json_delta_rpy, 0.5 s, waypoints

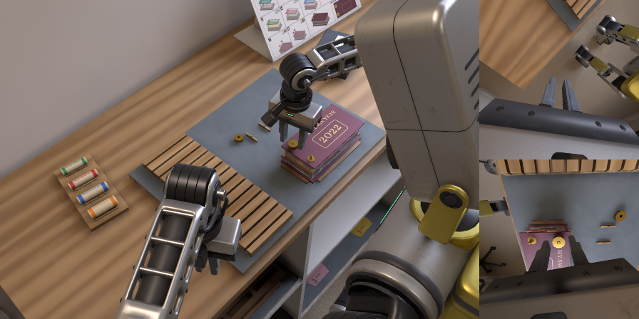R 419 -201 107, 1 0 -100, 100 9 1, 36. L 313 217 250, 0 0 -100, -91 -42 0, 14. Base. Camera 23 454 956, 42 -48 -77, -79 -61 -5

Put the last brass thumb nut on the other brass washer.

{"right": {"position": {"x": 57.1, "y": 5.7, "z": 26.9}, "rotation": {"roll": 0.0, "pitch": 0.3, "yaw": 53.7}}, "left": {"position": {"x": 0.0, "y": 0.1, "z": 0.0}}}
